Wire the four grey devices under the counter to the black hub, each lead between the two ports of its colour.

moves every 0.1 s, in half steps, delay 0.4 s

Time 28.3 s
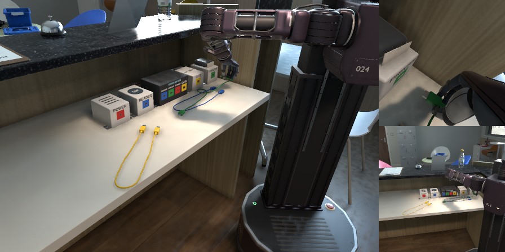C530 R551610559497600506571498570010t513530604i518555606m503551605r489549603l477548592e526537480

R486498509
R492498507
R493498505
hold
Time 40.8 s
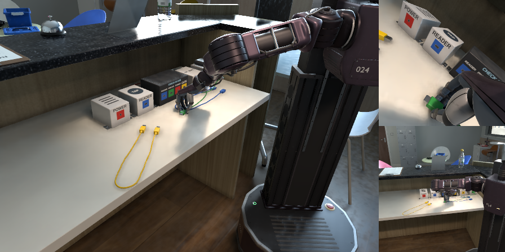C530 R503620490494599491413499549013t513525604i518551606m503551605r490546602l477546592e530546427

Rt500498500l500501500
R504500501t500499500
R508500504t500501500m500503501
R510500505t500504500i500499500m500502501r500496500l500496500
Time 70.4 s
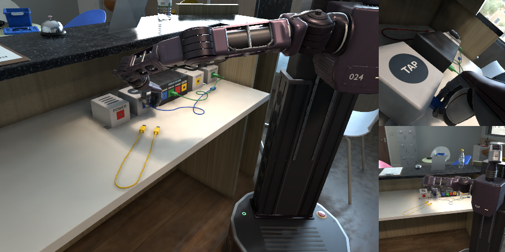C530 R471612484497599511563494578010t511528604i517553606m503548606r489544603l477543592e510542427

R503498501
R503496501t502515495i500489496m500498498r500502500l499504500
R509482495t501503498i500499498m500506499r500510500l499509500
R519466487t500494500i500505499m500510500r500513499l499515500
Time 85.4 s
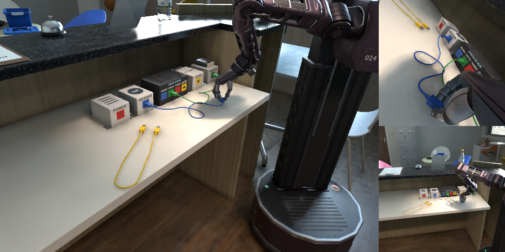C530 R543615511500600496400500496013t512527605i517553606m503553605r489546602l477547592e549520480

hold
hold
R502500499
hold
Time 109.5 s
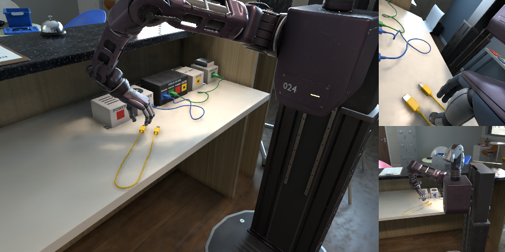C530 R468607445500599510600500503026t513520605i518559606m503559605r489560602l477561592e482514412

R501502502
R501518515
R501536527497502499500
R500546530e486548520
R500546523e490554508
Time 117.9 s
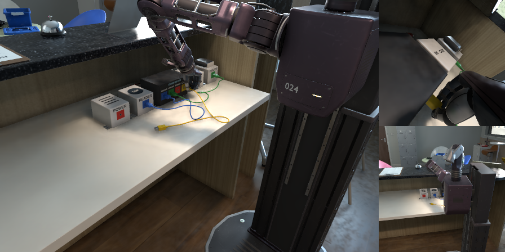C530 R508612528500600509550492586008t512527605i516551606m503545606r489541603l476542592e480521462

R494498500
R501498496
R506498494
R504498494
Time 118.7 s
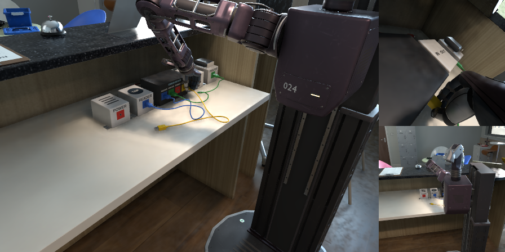C530 R508612528499600510549492587008t513527605i516551606m504544606r489541603l476542592e480521462

Ri500485495m500491496
Rt501520493i500488496m500494497r500501500l500502500
R500498500t500508497i500496498m500503499r500508500l499508501
R507486495t499496499i500505499m500513500r500514500l499517501
R516468486t499493500i500507499m500510500r500515500l500518500
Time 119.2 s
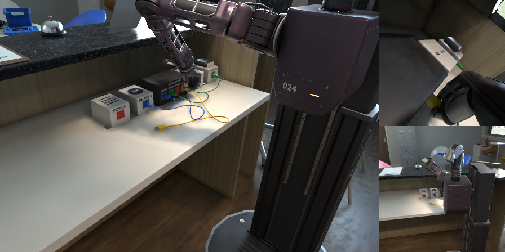C530 R508612527498599510549492587008t514527605i517551606m504545606r489540602l476541592e480521461

R515456465500496500500t499492499i500507499m500511499r501510500l501511499
R500456439498488501500t499495500i500504500m500505499r500506500l501505499
R481464415498478501500r500503500
R466474402498474501500l501501500e495466413
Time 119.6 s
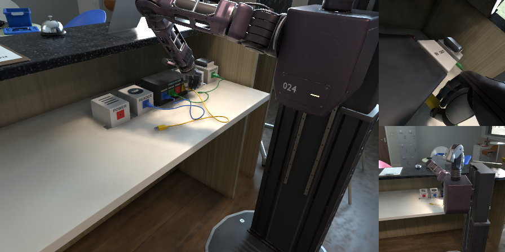C530 R509611527498599510549492587015t514525604i517554605m504552606r489551602l475553593e480520461

R458484396496470501500t500501500
R455490395496470499500
R453494396496470499500
R451496396496470499500
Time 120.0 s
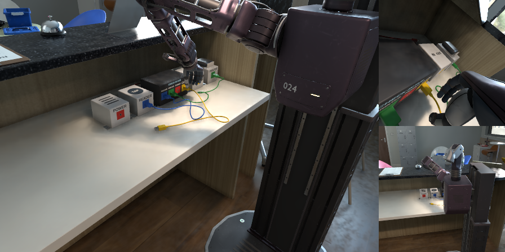C530 R507603514497600509540493591027t512519604i517559605m504559605r489559602l476561592e480512452

R450496399496470499500
R450496399496470499500
R453496400496470499500
R455496406496470499500
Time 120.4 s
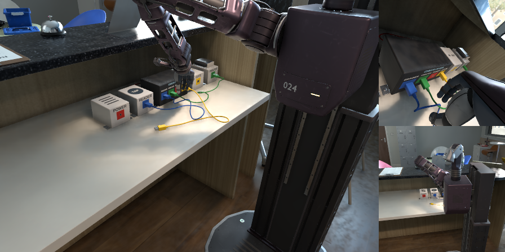C530 R497601494495600506521495598027t513520604i517559605m504559605r489559602l477561592e479508432

R462496420496476499500
R471496442496482499500
R484498467497490499500
hold
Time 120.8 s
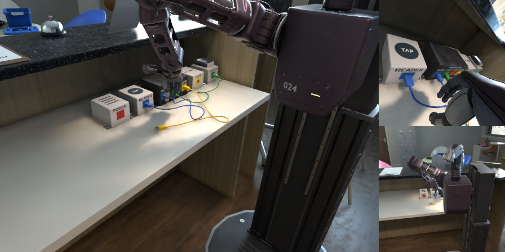C530 R487600474495600502500498600026t513520604i517559605m504559605r489559602l477561592e485505411

R501500496
hold
R502498499
hold
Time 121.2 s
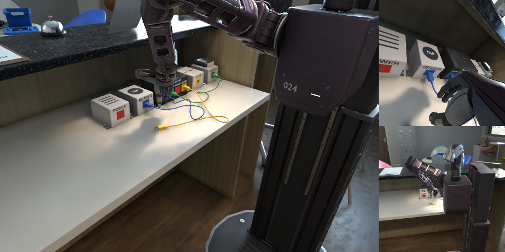C530 R481600464496600500489499599026t513520604i517559605m504559605r489559602l477561592e491503401

hold
hold
R503498501
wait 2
R502502499500498500500
R509510495499492503500
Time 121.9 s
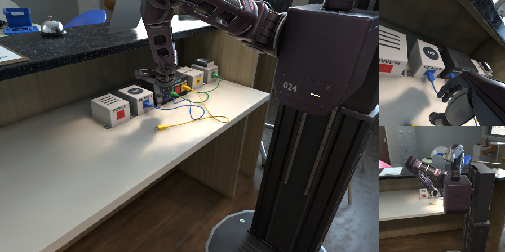C530 R481600464496600500489500599026t513520604i517559605m504559605r489559602l477561592e491503401

R518520492499484504500e489520504
R527532486498474507500e484540501
R530544483498468507500
R528558482496468508500
R519564483498474505500
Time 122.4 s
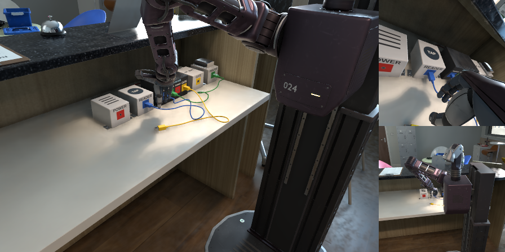C530 R482601464495600500487500599026t513520604i517559605m504559605r489559602l477561592e491504401

R509558489499484503500
R500548494e502566487
R497534497e506546485
R499524496e507532485
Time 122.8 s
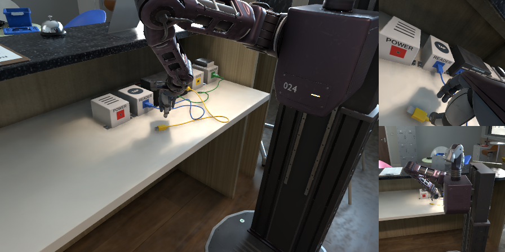C530 R487609461491600497468500595026t513520604i517559605m504559605r489559602l477561592e487516400

Re507518489
hold
R502502499498500501500
hold
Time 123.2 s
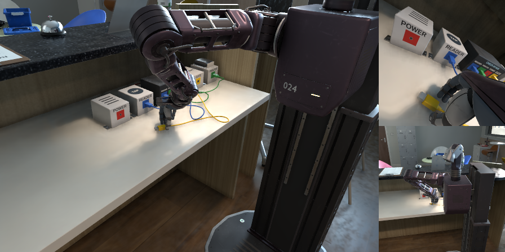C530 R487619459490599496461500592026t513520604i517559605m504559605r489559602l477561592e487529396

hold
R501502497m499500501
hold
R499502496
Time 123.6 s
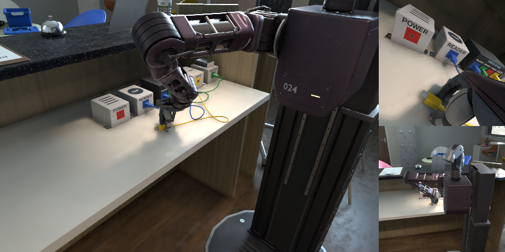C530 R487620459490599496461500592026t513520604i517559605m504559605r489559602l477561592e488532395

Rt500504500i500495500m500496501r500494500l500495500
hold
Rt500504500i500495500r500494500l500495500
R501502497t500503500i500495500m500495500r500494500l500495500
Rt500503500i500495500r500494500l500495500
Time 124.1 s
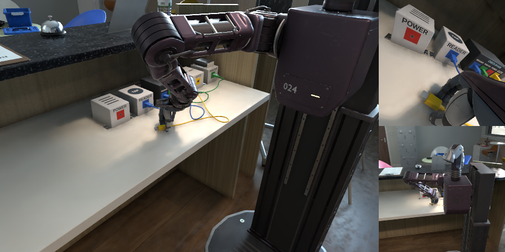C530 R487620459490599496461500592026t513520604i517559605m503559605r489559602l477561592e488531395

Rt500503500i500495500m500495500r500494500l500495500
Rt500499500i501500500m500496500r500494499l500494500
Rm500496501r500494499l500494500
Rm500496501r500494499l500494500
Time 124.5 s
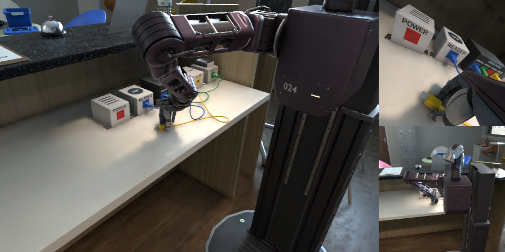C530 R487620459490599496461500592016t513525604i517552605m503555605r489551603l477554592e488531395

Rm500496501r500494500l500494500
Ri499500500m500495500l500494500
Rm500495500r501497500
Rt500506499i500497499m500499500r501504500l501502500
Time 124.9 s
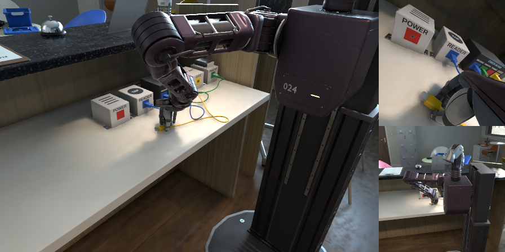C530 R487620459490599496461500592014t513524604i518552606m503550605r489544602l477547592e487531395

Rt501514497i500493498m500498499r501504500l501504499
Rt501521493i500489496m501497498
Rt502522492i499488496m501495498
Rr500499499
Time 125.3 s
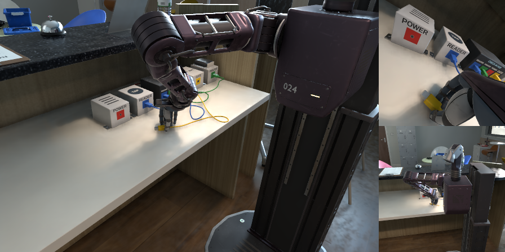C530 R487620459490599496461500592012t513523605i517551605m503545605r489541603l477541592e487531395

hold
R499500498500498500500l500499500
Rm500494498r500498500
hold
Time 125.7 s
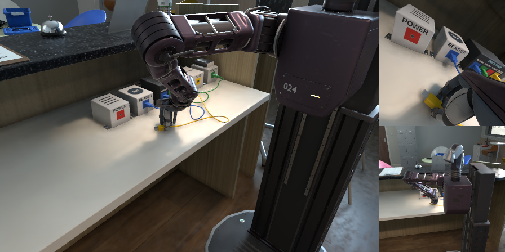C530 R487620459490599496461500592008t513527604i518551605m504546605r490544603l477544591e487531395

hold
Re508510487
Re529534460
Re544552444
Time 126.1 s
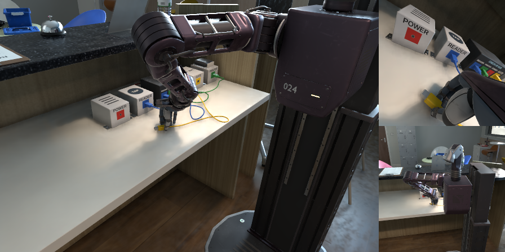C530 R487620459490599496460500592008t514527604i517551605m504545605r490543603l477544591e488531395

Re553564446
Re558568448
Re561570456
Re565574463
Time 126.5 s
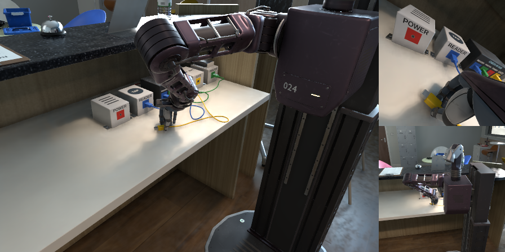C530 R487620459490599496460500592008t514527604i517551605m503545605r490543603l477543591e490534392

Re570580469
Re572582477
R501502497e557564487
Re532536495
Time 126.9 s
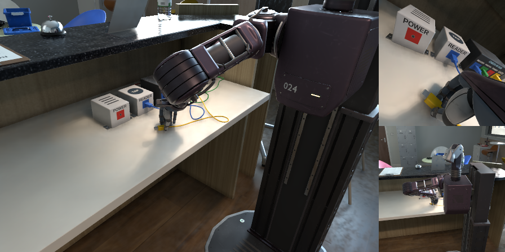C530 R487620459490599496460500592008t514527604i517551605m503545605r490543603l477543591e500546382

hold
hold
hold
R500480500499502498500e479470501
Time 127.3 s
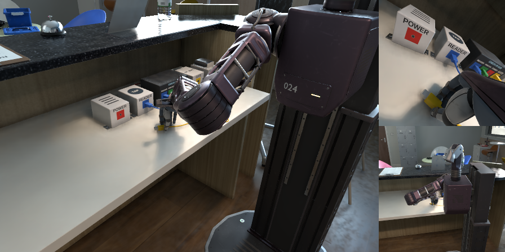C530 R487620459490599496461500592008t514527604i517551605m503545605r490543603l477543591e513561377

R498460505497506497500e451438506
R493450515494514494500e421404523
R493458523490522489500e407386543
R493464528487526486500e410386559
